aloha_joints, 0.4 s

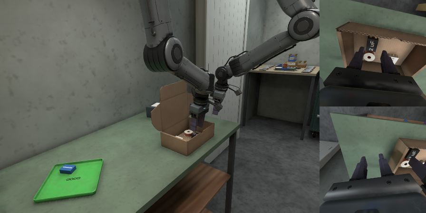R joints -40 5 -3 103 -4 -53 -20, 193 -236 103, 17 3 -98, -48 87 -6, 34. L joints -5 -1 -73 69 31 -63 56, 173 -73 70, 15 3 -99, -21 98 0, 47. Torso joints 774. Base. Camera -459 555 483, 79 -52 -32, -57 -82 -6
[-0.082, -0.014, -1.268, 1.196, 0.545, -1.107, 0.977, 0.50, -0.691, 0.089, -0.060, 1.806, -0.074, -0.931, -0.342, 0.37, 0.774, 0.000, 0.000, 0.000]

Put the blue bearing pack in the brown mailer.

[-0.135, 0.240, -1.282, 1.560, 0.660, -1.220, 0.944, 0.50, -0.691, 0.090, -0.061, 1.806, -0.073, -0.931, -0.343, 0.37, 0.774, 0.000, 0.000, 0.000]
